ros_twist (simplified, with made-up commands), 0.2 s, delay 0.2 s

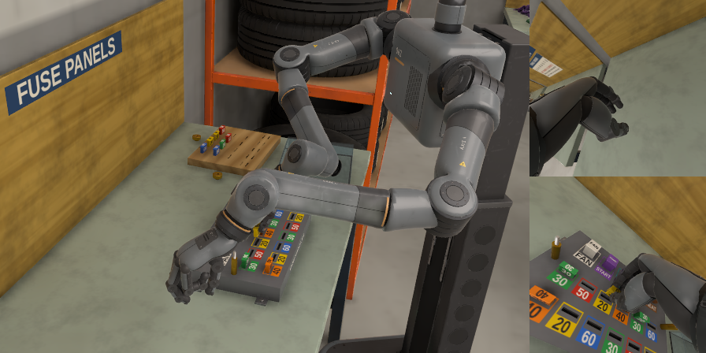R 497 101 83, -2 1 -100, 90 -44 -3, 3, tips 17 37 122, 24 56 124, 6 56 124, -13 42 57. L 668 436 168, -1 1 -100, -98 -17 1, 30, tips 17 -24 124, 26 -70 125, 6 -70 124, -13 -40 67. Base. Camera 739 1327 872, -18 -87 -46, -98 18 5

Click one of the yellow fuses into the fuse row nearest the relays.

right_twist: {linear: {x: -0.002, y: 0.001, z: -0.052}, angular: {x: -0.06, y: -0.07, z: 0.06}}
right_gripper: {position: 0.000}
right_thumb: {thumb_x: 0.000, thumb_y: 0.000, thumb_z: 0.000}
right_index: {index_x: 0.000, index_y: 0.000, index_z: 0.000}
right_middle: {middle_x: 0.000, middle_y: 0.000, middle_z: 0.000}
right_ring: {ring_x: 0.000, ring_y: 0.000, ring_z: 0.000}
left_twist: {linear: {x: 0.000, y: 0.000, z: 0.000}, angular: {x: 0.00, y: 0.00, z: 0.00}}
left_gripper: {position: 0.031}
left_thumb: {thumb_x: 0.000, thumb_y: 0.000, thumb_z: 0.000}
left_index: {index_x: 0.000, index_y: 0.000, index_z: 0.000}
left_middle: {middle_x: 0.000, middle_y: 0.000, middle_z: 0.000}
left_ring: {ring_x: 0.000, ring_y: 0.000, ring_z: 0.000}
cmd_vel: {linear: {x: 0.000, y: 0.000}, angular: {z: 0.00}}
